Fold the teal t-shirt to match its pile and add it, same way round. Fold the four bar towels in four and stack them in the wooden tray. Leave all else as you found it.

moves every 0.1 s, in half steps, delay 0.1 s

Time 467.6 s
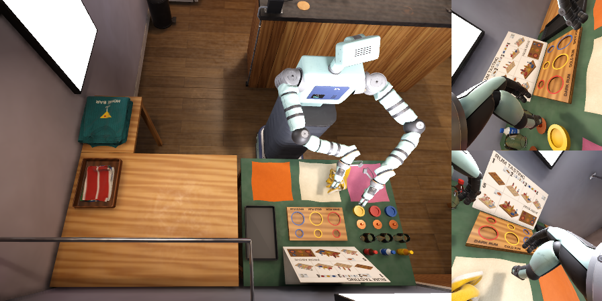C568 R674831334507597479445486418039t513513604i518565605m503566605e613778384 L707831311507598479555514582039t512487605i518435606m503435606e761771396

B498511502
B499505501
hold
hold
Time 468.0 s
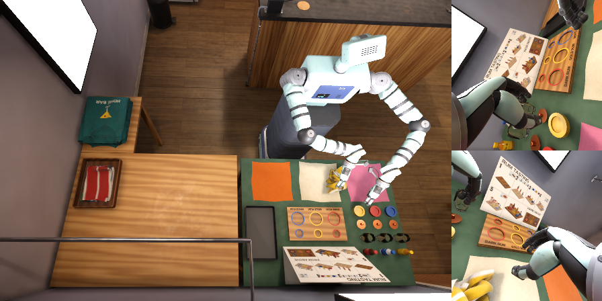C568 R679830335507597479445486418039t513513604i518565605m503566605e616778384 L713831312507598479555514583039t512487605i518435606m503435606e765771397

hold
hold
hold
hold
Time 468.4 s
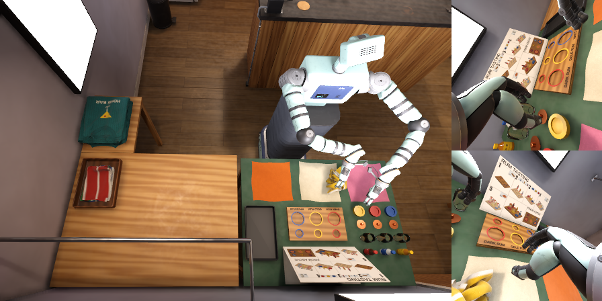C568 R678831335507597479445486418039t513513604i518565605m503566605e617778384 L712831312507598479555514583039t512487605i518435606m503435606e765771397

hold
hold
R491496506500494500500 L499496509500502500500
R487498511502486501500t500499500i500501500 L500496517502504501500t500501500i500499500m501499500
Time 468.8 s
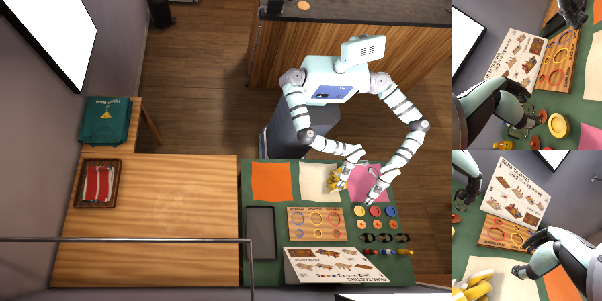C568 R678831335507597479445486418039t513513604i518565605m503566605e617778384 L712831312507598479555514583039t512487605i518435606m503435606e765771397

R482498514503478502500 L501496526503504500500
R477500518503470502500i500501500m500501500 L504496530503506500500i500499500m500499500
R474500519503468502500 L501498530504506501500
R474500519504468501500t500499500i500501500m500501500 L501498530504506501500t500501500i500499500m500499500
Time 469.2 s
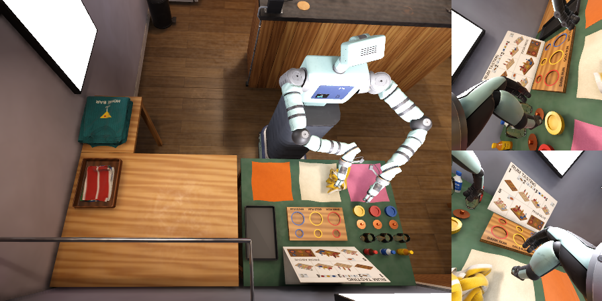C568 R675831338509598482459487410040t512513604i518566605m503566605e608778383 L713831317506598480558513581041t512487605i518434606m504434606e768770400

R476502517504470501500 L500498532504508501500
R477504515503470502500i500501500m500501500 L500498532504508501500i500499500m500499500
R478504514503468502500 L501500530504506501500
R478502514503468502500t500499500i500501500 L501500530504506501500t500501500i500499500
